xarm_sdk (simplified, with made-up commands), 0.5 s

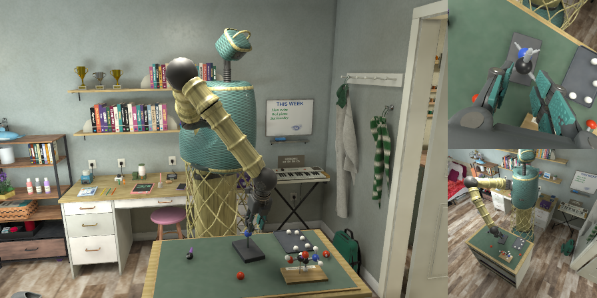R 626 -191 173, -36 5 -93, 14 99 0, 39. Camera 1572 -811 769, -86 44 -25, 46 89 -1
arm.set_servo_cartesian([626.0, -190.5, 172.8, -179.8, -21.2, 171.8])
arm.set_gripper_position(298)

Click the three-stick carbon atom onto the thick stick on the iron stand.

arm.set_servo_cartesian([625.5, -191.7, 170.6, -180.1, -20.6, 171.9])
